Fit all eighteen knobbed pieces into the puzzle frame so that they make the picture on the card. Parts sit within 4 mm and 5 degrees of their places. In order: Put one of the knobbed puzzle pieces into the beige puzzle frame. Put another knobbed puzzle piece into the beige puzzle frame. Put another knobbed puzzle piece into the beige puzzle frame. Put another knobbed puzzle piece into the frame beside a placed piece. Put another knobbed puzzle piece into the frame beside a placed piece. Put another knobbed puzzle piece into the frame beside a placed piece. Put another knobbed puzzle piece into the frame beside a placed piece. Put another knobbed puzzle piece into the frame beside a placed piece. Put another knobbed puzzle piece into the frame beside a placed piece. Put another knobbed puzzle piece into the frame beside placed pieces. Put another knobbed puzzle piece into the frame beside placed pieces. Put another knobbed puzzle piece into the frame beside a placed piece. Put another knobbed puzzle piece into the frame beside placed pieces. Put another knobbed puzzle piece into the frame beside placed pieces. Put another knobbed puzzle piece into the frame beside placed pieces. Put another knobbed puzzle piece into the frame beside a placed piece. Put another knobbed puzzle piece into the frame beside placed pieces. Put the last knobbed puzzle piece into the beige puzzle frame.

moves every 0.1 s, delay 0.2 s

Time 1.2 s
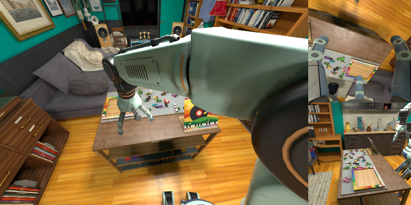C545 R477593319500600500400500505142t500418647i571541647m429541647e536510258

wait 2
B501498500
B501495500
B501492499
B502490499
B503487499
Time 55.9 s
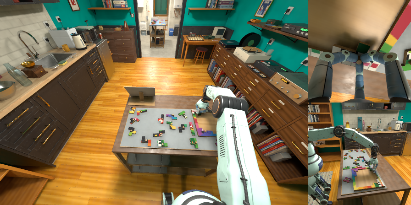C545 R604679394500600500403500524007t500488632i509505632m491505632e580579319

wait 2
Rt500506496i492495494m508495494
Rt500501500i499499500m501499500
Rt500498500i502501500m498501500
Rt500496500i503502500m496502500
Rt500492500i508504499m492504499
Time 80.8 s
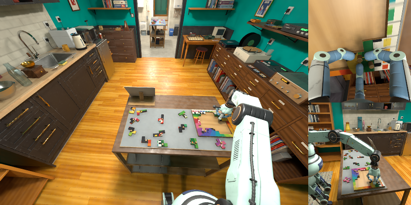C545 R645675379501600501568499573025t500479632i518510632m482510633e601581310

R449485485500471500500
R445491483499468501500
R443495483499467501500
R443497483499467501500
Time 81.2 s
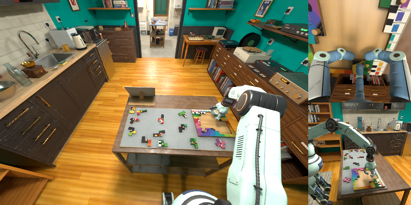C545 R625668374501600501535498594025t500479632i518510632m482510633e590559308

R442498483499467500500
R442499483499467500500
R442501483499466501500
R442502483499466501500
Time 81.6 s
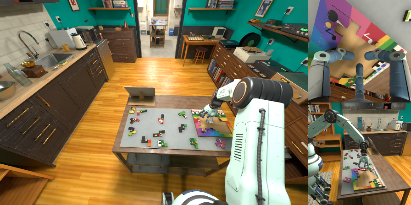C545 R600667367501600501485499599025t500479632i518510632m482510633e577546306

R443504484499467501500
R445506484499468501500
R452508486499472500500
R459509488499476500500
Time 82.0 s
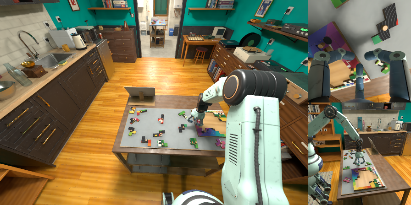C545 R575669361500600501439500579025t500479632i518510632m482510633e565540304

R470512491500483501500
R482514495500490501500
R492511498500495501500
hold
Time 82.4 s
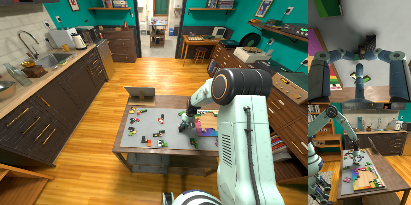C545 R562674357500600500420500560025t500479632i518510632m482510633e558540306

hold
hold
R500500500
Rt500504500i497499500m503498500
R500506500t500505500i496498500m504497500
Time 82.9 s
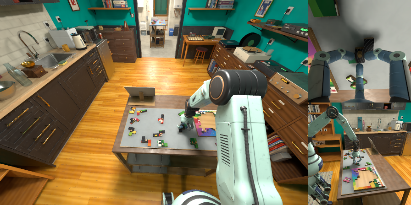C545 R561675357500600500419499559025t500479632i518510632m482510633e558541306

R499514500t500505500
R499514500t500504500i496498500m504498500
R500510500t500504500i496498500m505498500
R500505500i496498500m505498500
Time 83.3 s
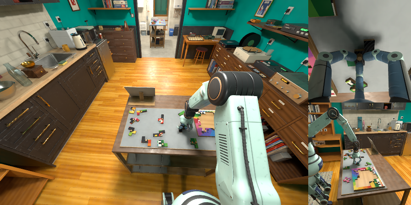C545 R561680357499600500419500559016t500485632i514508632m486508633e558544308

Rt500504500i496498500m505497500
Rt500499500i500500501m505497500
Rt500503498i496497497m505497496
R500491500t500507495i490494492m510494491
R502478500500501500500t500509494i489493491
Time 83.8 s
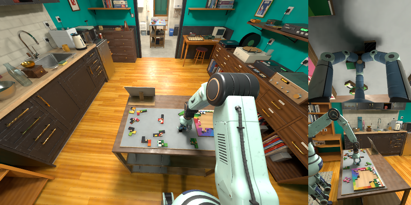C545 R561681357499600500419499559009t500487633i511507633m490506634e558545309

R516470499500511500500i490494492
R534470497500524500500t500507495
R546476497500533500500i490494492
R552484496499537500500t500508494i488493491m510494491
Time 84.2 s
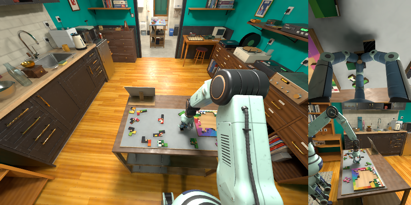C545 R565671356500600501427499568007t500488632i511506632m492505632e561537303

R554491496499538500500t500510493i487492489m511493490
R554494497500538499500i486492488m513492489
R553497496500538499500
R553499496499538499500
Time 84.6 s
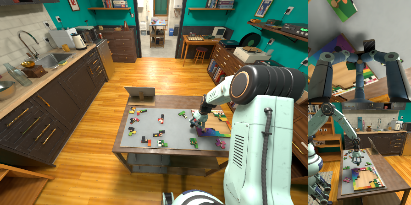C545 R588665354499600500474499596007t500488632i511506632m492505632e573536299

R553502496499538500500
R552504497500537500500
R548508497500534499500
R541512497500529499500
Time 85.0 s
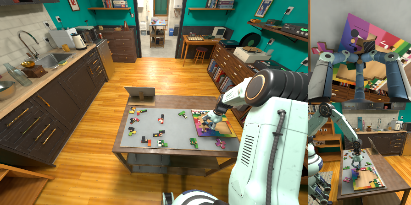C545 R611665352499600500531500595007t500488632i511506632m492505632e585540298

R525517498500518499500
R509521499500507499500
R501515500
hold
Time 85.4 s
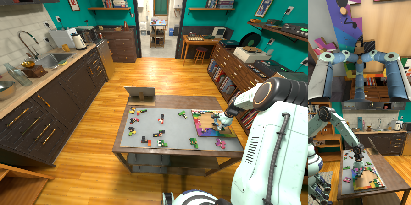C545 R626671351500600500562501578007t500488632i511506632m492505632e592547300

hold
R500500500
R500502500501501500500
R500504500501502500500
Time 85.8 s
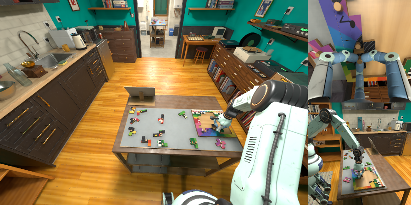C545 R626674351500600500562500578007t500488632i511506632m492505632e592548301

R500506499501503499500
R500506499501504499500
R500505500
R501505500
